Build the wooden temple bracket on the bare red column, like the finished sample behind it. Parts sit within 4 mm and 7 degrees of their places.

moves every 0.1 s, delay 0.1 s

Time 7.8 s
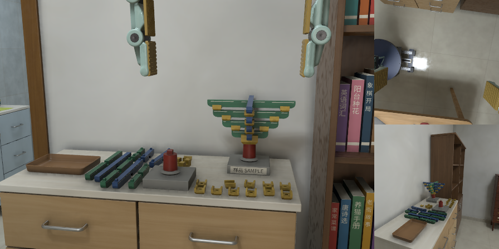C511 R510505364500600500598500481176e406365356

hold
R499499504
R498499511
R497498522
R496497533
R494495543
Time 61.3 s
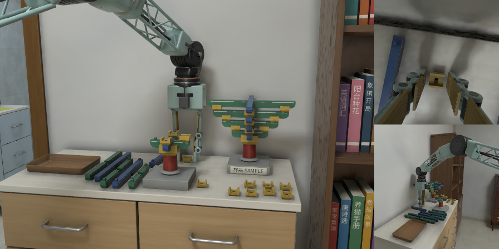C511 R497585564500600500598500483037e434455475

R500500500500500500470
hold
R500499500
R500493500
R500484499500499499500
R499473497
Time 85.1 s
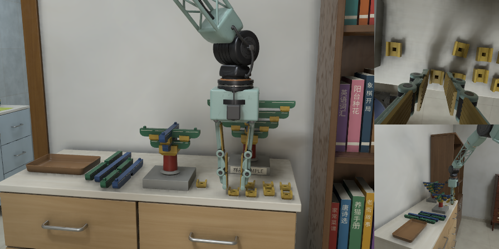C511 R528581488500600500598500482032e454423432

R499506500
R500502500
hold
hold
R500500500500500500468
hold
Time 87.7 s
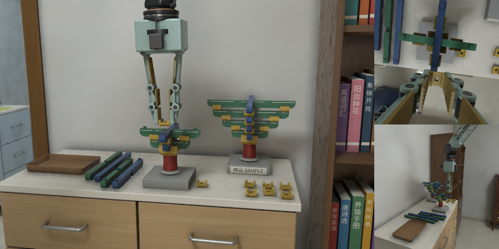C511 R482539495501600500598499481027e415388424

hold
R500500500
hold
hold
R500504500
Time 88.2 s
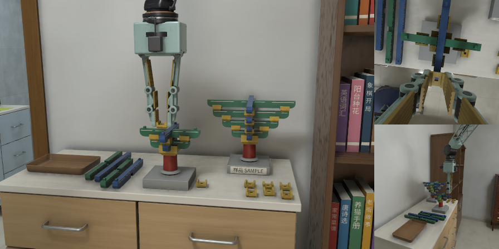C511 R482540495500600500598500481027e415388425

R500508500
R500509501
R500507501
R500505500
R500504500
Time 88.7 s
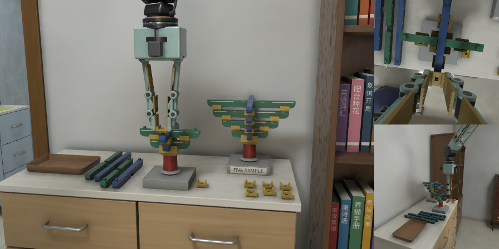C511 R482543495500600500598500481027e416389426

R500503499
R500503500
hold
hold
hold
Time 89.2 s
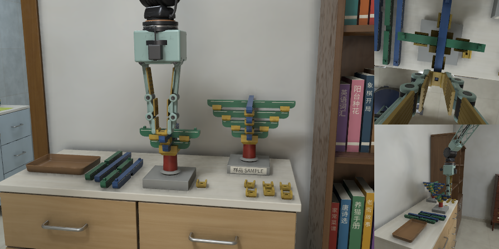C511 R482545495500600500598500481027e417390426

R500500500500499500510
hold
hold
hold
hold
hold
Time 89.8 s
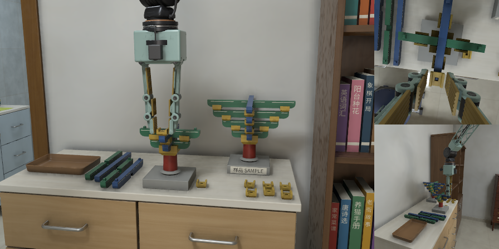C511 R482545495500600500598500482038e417390426

R500497500
R500491500500501500500
R504483500
R512477501501501500500
R525483502503501499500
R539499501503501499500
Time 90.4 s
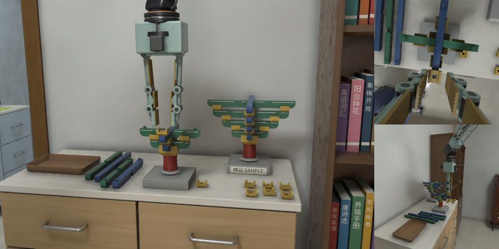C511 R485537496501600501598499480038e417388423

R547514502503501499500
R549523503504501499500
R547526502504502499497
R545529502505502498500
R544532502505501497500
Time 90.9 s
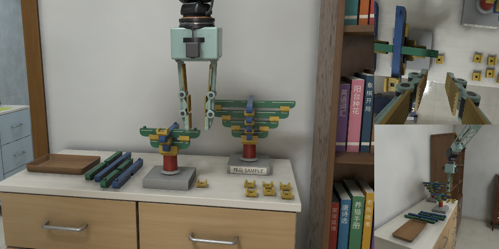C511 R510546497501600506597501478038e435401426

R542531501504501497500
R542533502504502497500
R541536503505502497500
R536535502505502497500
R530532502504501497500
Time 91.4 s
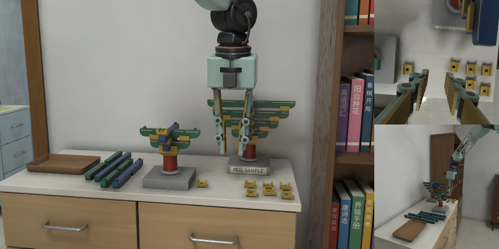C511 R530562498502599512597501476035e449415428

R521526501503501498500
R512519500503501498500
R505512500
R501505500
hold
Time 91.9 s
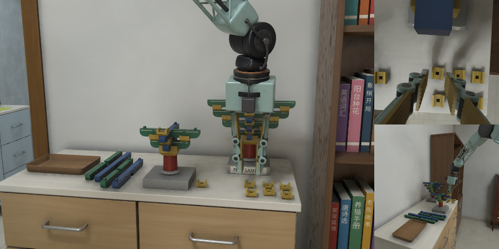C511 R540574499503599517597501474035e457425429

R500500500500500499500
hold
R500505500
R500512500
R500519500
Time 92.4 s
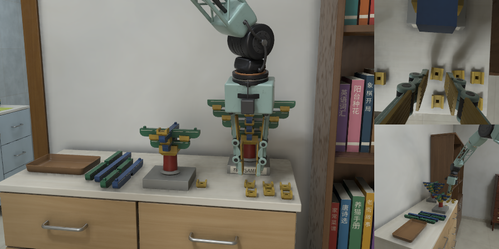C511 R540575499505598517597500474035e457425429

R501521501500500499500
R500516500
R500510500
R500504500
hold
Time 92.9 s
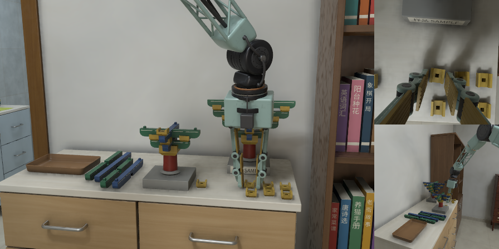C511 R540584499505598517597499474035e459429431

hold
R500500500500500500465
hold
hold
hold
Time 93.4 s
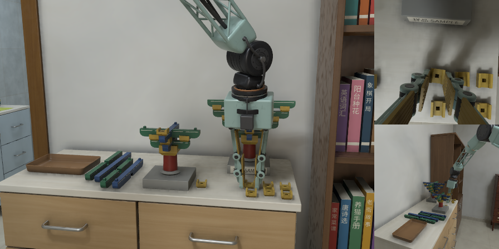C511 R540584499505598517597499474027e459429431

R500499500
R500493500
R499486500
R498475500
R497467501500499501500
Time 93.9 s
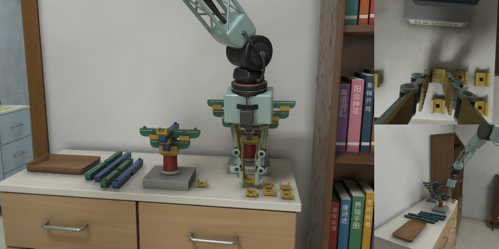C511 R540580499505598517597499474027e458427430

R493458504
R488455507499499501500
R482455511
R477457514500498501500
R472462517500498501500
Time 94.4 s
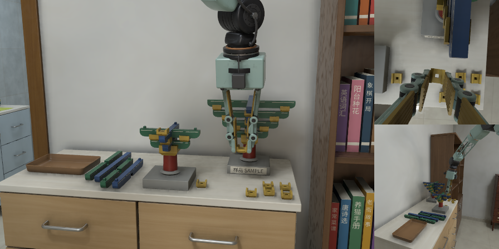C511 R534557503505598517597499475027e449415427

R467466520
R464472522499499501500
R462475523499498501500
R460480524500498501500
R458485525
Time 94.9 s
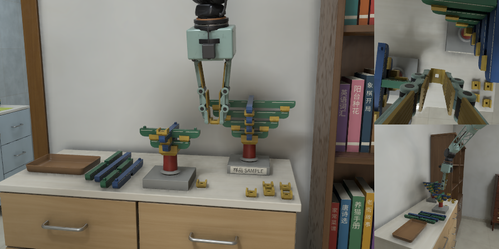C511 R515540514505598517598499478027e434403429

R457489526500499501500
R458494525500498501500
R462500522
R469504518
R480509512501499502500
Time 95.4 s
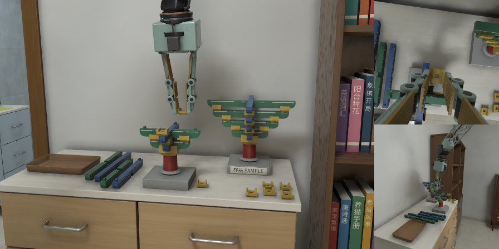C511 R491537527505598517598498480027e419397435

R490510507
R496506503
R499502501
hold
hold
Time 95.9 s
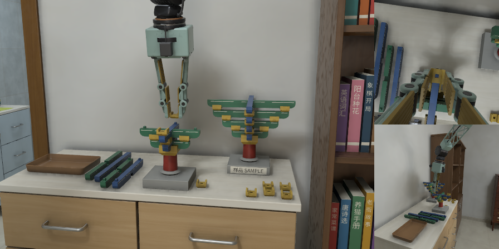C511 R488540529503598517598500481027e419398436

R500504500500500499500
R500508500499500499500
R500510500
R500508500
R500505500
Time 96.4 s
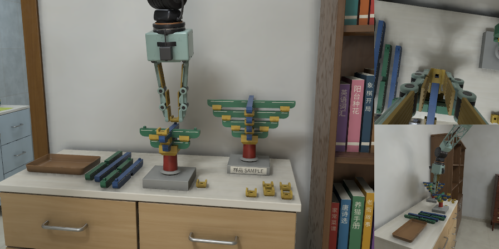C511 R488543529504599516598499481027e420399438

R500504500
hold
R500502500
hold
hold
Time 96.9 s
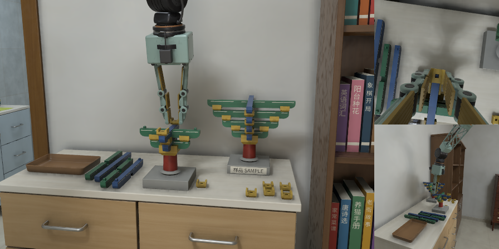C511 R488545529504599517598499481027e420399438

hold
R500500500500500500510
hold
hold
hold
R500499500
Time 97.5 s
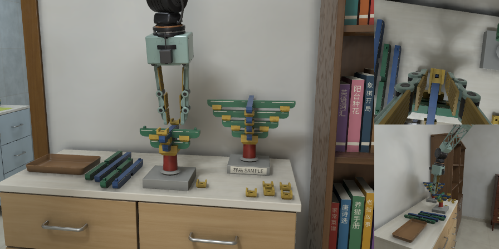C511 R488545529504599517598499481038e420400438

R500494500
R501486499
R505478495
R512474489499500500496
R525481479497500501500
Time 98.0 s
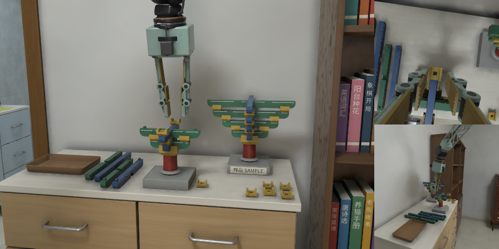C511 R490538528504599516598499481038e419397436

R536493470497500501500
R540506466497500501500
R539512464497500501500
R539518467497500501500
R538521468496500500500
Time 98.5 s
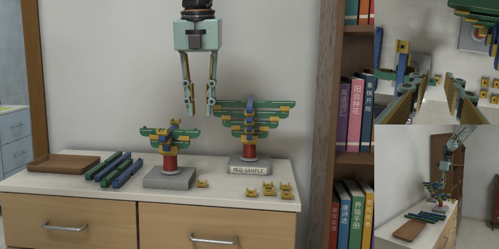C511 R509537511502599512598500481034e429399430

R536525468496500500500
R535527469496500499500
R534530470497500499500
R531533473497500499500
R529537475497500499500
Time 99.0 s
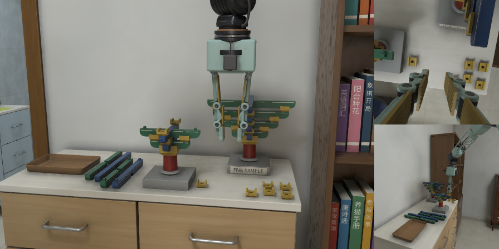C511 R528552495500600506598501482034e444410427

R525540479496500500500
R519539483
R512535490498500499500
R505526494498500498500
R502517498
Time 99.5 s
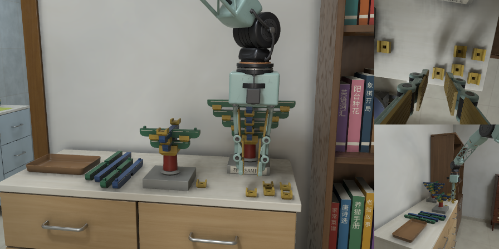C511 R539573486499600501598501482034e458425428

R500508500499500499500
hold
hold
hold
R500508499
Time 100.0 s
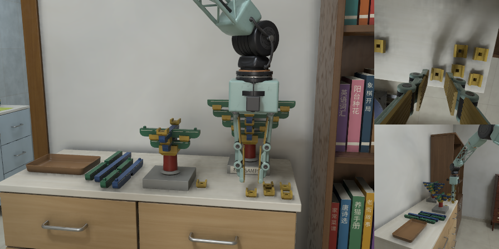C511 R539575485500600500598500482034e458426429

R500516499
R501519500
R500517500
R500512500
R500506500
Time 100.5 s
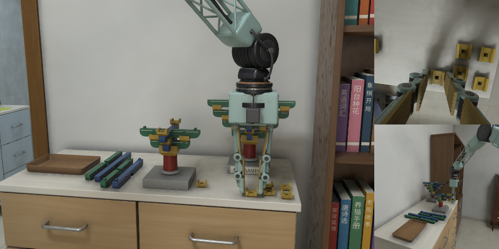C511 R539583485500600500598500482034e460430430

R500501500
R500501500500500499466
hold
hold
hold
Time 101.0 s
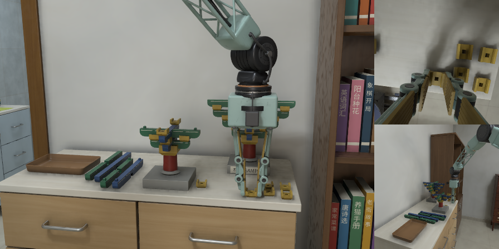C511 R539584485501600500598499482027e460430431

R500498500
R500493500
R500486501500499501500
R499482501500495501500
R498481502500489500500
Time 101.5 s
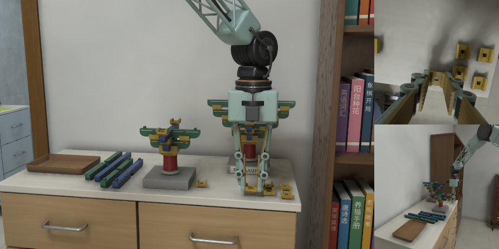C511 R539579486500600500599500485027e459428430

R495479503500484500500
R492476505500482500500
R490475507499482500500
R488477509499481501500
R487478510499481501500
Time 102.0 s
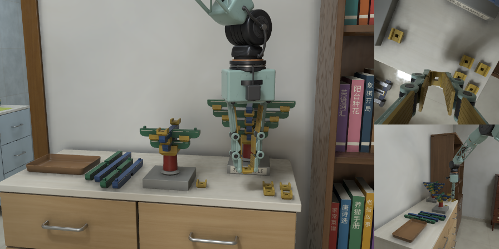C511 R535567488501600500599499515027e454421429

R486478509500481501500
R485479510500482500500
R485480511500482500500
R483480511500481501500
R484481511500481501500
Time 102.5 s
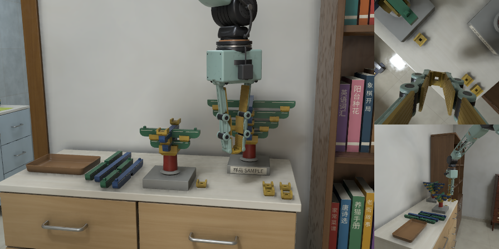C511 R527556494501600500587499549027e446414429

R484482512500481501500
R483483513500481501500
R482483513499481501500
R482483512500481500500
R481485513500481500500
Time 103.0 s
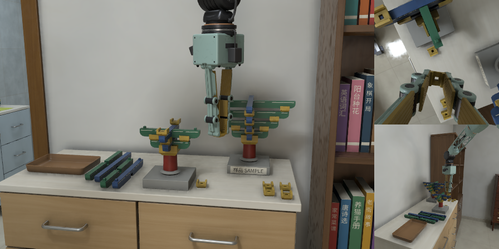C511 R517545501501600500561499580027e437407431

R480486513500482501500
R480486514500482501500
R481488514500482501500
R482493513500484501500
R485498511500486501500
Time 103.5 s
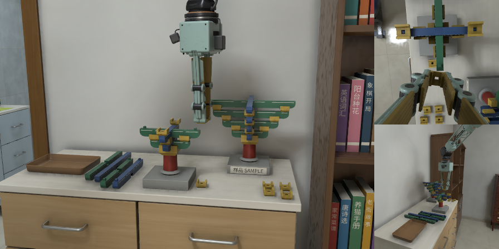C511 R507539507501600500533499594027e431403433

R490502507500490501500
R495504504500494500500
R498503501500497500500
hold
hold
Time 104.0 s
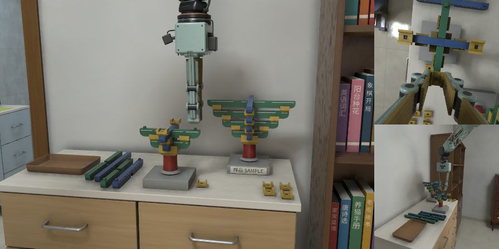C511 R503540510501600500520500598027e428403435

R501500500
hold
hold
R500505499501500500500
R501509499
